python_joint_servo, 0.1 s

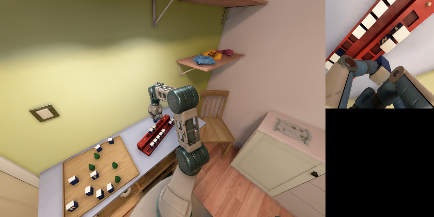R joints 70 -59 18 99 4 54 -32, 530 -251 981, 13 -7 -99, 94 31 10, 19, tips 0 -18 158, -23 0 98, 0 20 159, -21 0 125. Torso joints 591. Base. Camera 7 108 1576, 61 -50 -62, -64 -77 0
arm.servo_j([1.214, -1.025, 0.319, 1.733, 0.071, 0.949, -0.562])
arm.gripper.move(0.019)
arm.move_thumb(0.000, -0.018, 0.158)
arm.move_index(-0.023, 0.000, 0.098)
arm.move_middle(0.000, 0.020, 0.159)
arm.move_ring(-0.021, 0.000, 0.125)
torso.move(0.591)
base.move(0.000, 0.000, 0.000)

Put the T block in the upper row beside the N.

arm.servo_j([1.225, -1.015, 0.347, 1.746, 0.071, 0.902, -0.577])
arm.gripper.move(0.004)
arm.move_thumb(0.000, -0.011, 0.155)
arm.move_middle(0.000, 0.008, 0.153)
arm.move_ring(-0.021, 0.000, 0.124)
